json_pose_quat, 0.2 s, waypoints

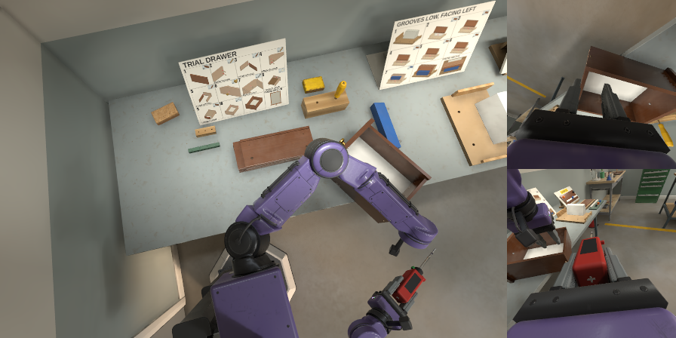R 491 -12 1093, 87 35 -33, 40 -91 7, 46. L 578 184 1028, 27 16 -95, -58 82 -3, 40. Base. Camera 94 242 2008, 5 24 -97, 97 -25 -1
{"right": {"position": [0.491, -0.012, 1.093], "rotation": [0.090, -0.794, -0.186, -0.572], "gripper": 0.046}, "left": {"position": [0.578, 0.184, 1.028], "rotation": [0.157, -0.302, 0.940, 0.035], "gripper": 0.040}, "base": [0.000, 0.000, 0.000]}

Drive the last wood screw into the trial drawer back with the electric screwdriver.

{"right": {"position": [0.457, 0.014, 1.031], "rotation": [0.063, -0.737, -0.250, -0.625], "gripper": 0.036}, "left": {"position": [0.613, 0.190, 1.012], "rotation": [0.178, -0.266, 0.947, 0.011]}}
